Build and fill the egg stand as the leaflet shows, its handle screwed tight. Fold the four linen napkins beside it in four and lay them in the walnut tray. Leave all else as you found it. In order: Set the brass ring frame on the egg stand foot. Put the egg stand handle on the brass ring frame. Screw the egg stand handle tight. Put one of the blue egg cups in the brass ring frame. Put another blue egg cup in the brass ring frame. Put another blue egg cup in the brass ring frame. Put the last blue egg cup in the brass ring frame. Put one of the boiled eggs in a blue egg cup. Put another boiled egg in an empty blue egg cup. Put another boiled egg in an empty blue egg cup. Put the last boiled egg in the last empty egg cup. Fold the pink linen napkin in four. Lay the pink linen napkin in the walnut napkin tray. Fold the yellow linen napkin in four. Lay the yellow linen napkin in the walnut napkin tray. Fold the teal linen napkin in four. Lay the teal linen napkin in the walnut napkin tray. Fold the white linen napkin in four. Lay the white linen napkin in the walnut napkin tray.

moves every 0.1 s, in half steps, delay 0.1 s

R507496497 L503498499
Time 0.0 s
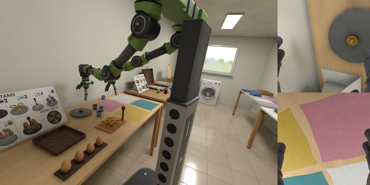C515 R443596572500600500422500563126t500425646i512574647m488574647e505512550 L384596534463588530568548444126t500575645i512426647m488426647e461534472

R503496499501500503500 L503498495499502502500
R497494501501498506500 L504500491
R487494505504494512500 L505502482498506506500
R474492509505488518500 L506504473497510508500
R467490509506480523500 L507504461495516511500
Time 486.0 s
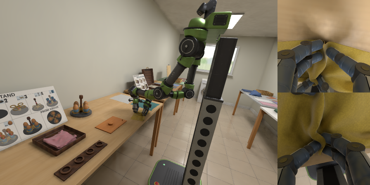C515 R533638547490598517553491584000t500489646i512503647m488502647e634574559 L513638559512598483545510589003t500512645i512491647m488493647e555564490

Lt500496500i500505500m500506499
Lt500495500i500505500m500505499
Lt500494500i500505500
Li500505500
Lt500492496i500506497m500508496
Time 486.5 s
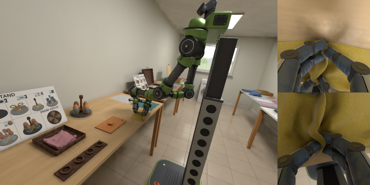C515 R533638547490598517553491584000t500489646i512503647m488502647e634574559 L513637559511598483546510588000t500508647i512495647m488495648e555564491

Lt500483490i500514493m500516492
Lt500475484i500520489m500523488
Lt500474484i500521489
Lt500475485i500520490
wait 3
L503502499t500477487i500518491m500519490
L501498498t500491493i500505496m500506495
L501494496502496497500t500510499i500487500m500488499
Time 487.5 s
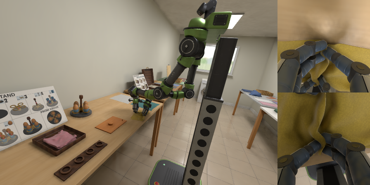C515 R533638547490598517553491584000t500489646i512503647m488502647e634574559 L513638559511598483546510588000t500507645i512497646m488497647e555564491

L500492493504492493500t500516500i500478501m500482500
L499490487507482490500t500522501i500476501m500478500
L501492484506474487500t500515502i500485501m500483501
L502494482503468488500t500507500i500494500m500491500
L504496483499466490500t500501500
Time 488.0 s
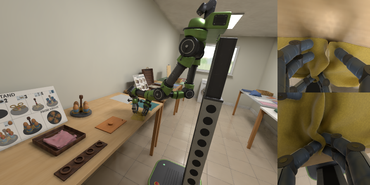C515 R533638547490598517553491584000t500489646i512503647m488502647e634574559 L513636557519597488536505593035t500527646i512474647m488476646e556565488

L505498486499464494500
L506500487498464496500
L505502489498470499500
L503504492500478500500
L503506495
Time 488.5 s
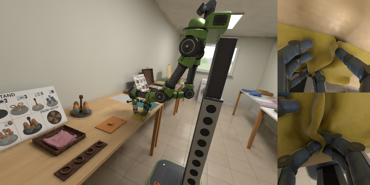C515 R533638547490598517553491584000t500489646i512503647m488502647e634574559 L513636555525597492513505599037t500528645i512474647m488474647e559567483

L502506497
L503506499
L501506498
hold
L501504498
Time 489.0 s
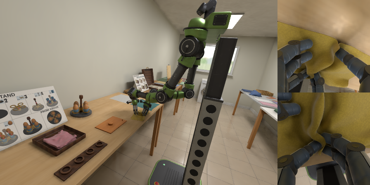C515 R533638547490598517553491584000t500489646i512503647m488502647e634574559 L514638554525597493510504599037t500528645i512474646m488474647e560568482

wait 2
L502502501500502500500t500496500i500503500m500504500
L503502502498506499500t500495500i500504500m500505500
L502502504498512499500
L504502505498514499500t500495500i500504500m500505500
L504502505498516499500t500496500i500504500m500505500
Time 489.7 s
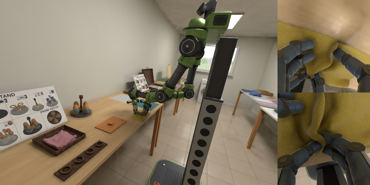C515 R533638547490598517553491584000t500489646i512503647m488502647e634574559 L514638555525596491513505599029t500523645i512477646m488478647e559567483

L504502505497516501500t500496500m500505500
L504502505497516501500t500496500i500504500m500505500
L504502505497516501500t500496500m500505500
L504502505496518499500t500496500i500504500m500505500
L505502503496518499500t500496501m500505500
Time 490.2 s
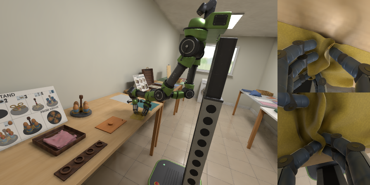C515 R533638547490598517553491584000t500489646i512503647m488502647e634574559 L514638556523596487524507597017t500517645i512481646m488485647e557566486

L504502505493518500500t500496501i500504501m500505500
L504502505492518502500t500496501m500505500
L507502504491518503500t500495500i500504500m500505500
L505502503491518503500t500495500i500506500m500506500
Lt500495500m500506500
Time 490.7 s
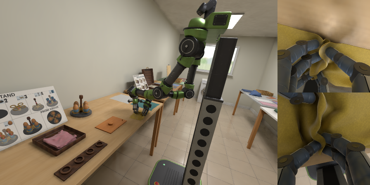C515 R533638547490598517553491584000t500489646i512503647m488502647e634574559 L514638558520596479536512592005t500510645i512485647m488491647e554564491

L503502499t500495500i500505500m500506500
Lt500495500i500506500m500507499
Lt500495500
Lt500497499i500507499
Lt500499499i500508499m500504498
Li500508499
Li500508499
Li500509498
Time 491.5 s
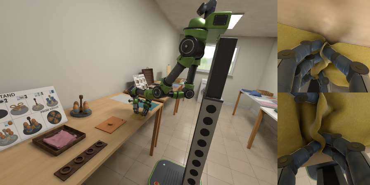C515 R533638547490598517553491584000t500489646i512503647m488502647e634574559 L514637558518595476540515591000t500507646i512490648m488494648e554563492

Li500510498
Lt500490495i500511495m500510495
Lt500481490i500517492m500517492
R503502499 L503504499t500475485i500522488m500523488
R503500499 L503502499
R503494499499500502500 L501496498504500498500
R503486499 L501488498508500496500
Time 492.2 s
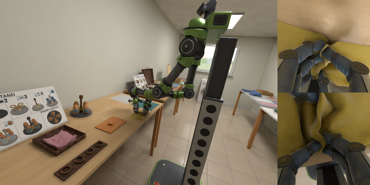C515 R533638547490598517553491584000t500489646i512503647m488502647e634574559 L514637558518595476540515590000t500505645i512494647m488496648e554563492

R501476498499498504500t500523488i500482490m500482491 L499478497512500496500
R501466498498498506500t500517492i500486493m500487494 L498468496514500497500t500479488i500518491m500519490
R502460497t500512495i500490495m500490496 L499462497514500497500t500484492i500514494m500515493
R504454498497500505500 L499456497511500498500t500489495i500510496m500511495
R503450499 L500452500
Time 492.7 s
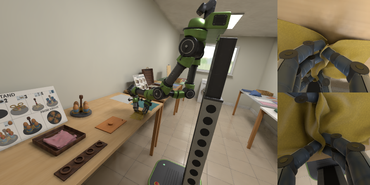C515 R533633547487598516552493585000t500489646i512502647m488502647e636574559 L514633558521596483540507591000t500505645i512494647m488496648e555564489

R502450501498500503500 L501450498504502501500
R502450501498498503500 L500450500502504501500
R503450499498498503500 L501450498502504501500
R503448499498500503500 L501450498502504501500
R504448498498500503500 L503450499
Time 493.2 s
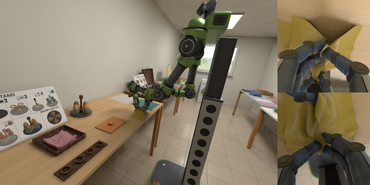C515 R533622547485598514552496585000t500489646i512503647m488502647e637574559 L514623558520597487542504591000t500505645i512494647m488496648e556565487

R503448499 L503450499502502501500
R503448499499498504500 L503450499502504501500
R503448499 L502450501
R504448501498498503500 L502450501502502501500
R507450504 L504450505503500499500
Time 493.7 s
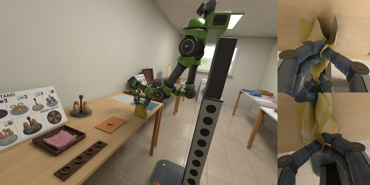C515 R533611547482598513552499586000t500489646i512503647m488502647e637574559 L514612558519597488544503590000t500505645i512494647m488496648e556565487

R508450510499498502500 L506450509503498499500
R510452517499496502500 L510452514501496498500
R514456522 L512456518501496498500
R517462526497496501500 L515462524
R520466531 L519468529501496498500
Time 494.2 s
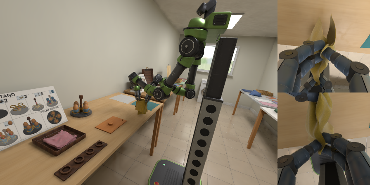C515 R535601550480597511550500587000t500489646i512503647m488502647e637574559 L515602560520597489542501591000t500505645i512494647m488496648e555565489

R521470536 L523472534
R524476540500498500500 L523476537
R522482539 L520480538
R521486536 L521486536502498501500
R519490532 L518492531
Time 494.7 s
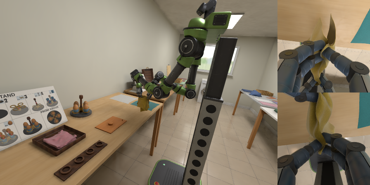C515 R539595557480597509549502587000t500489646i512503647m488502647e638574558 L519597567521597490541501591000t500505645i512494647m488496648e555563493

R517494528503498499500 L517494526
R513496521 L512496518
R508498513 L508498513
R507498507500500500500 L506500506
hold
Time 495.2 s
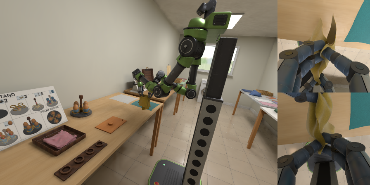C515 R542594563480597510548501588000t500489646i512503647m488502647e640574557 L522595573520597491540500592000t500505645i512494647m488496648e556562496

hold
hold
hold
L501498498
hold
